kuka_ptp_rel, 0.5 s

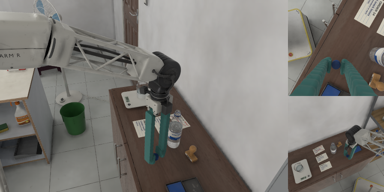R joints 29 4 113 0 63 -96, 563 -276 97, 0 -1 -100, 92 -38 1, 30. Torso joints 190. Camera 23 -495 829, 71 37 -59, 48 -88 2

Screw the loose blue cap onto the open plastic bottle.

PTP_REL {A1 -0.79, A2 -0.83, A3 -10.89, A4 0.21, A5 11.58, A6 -19.39}
GRIP(0.0)
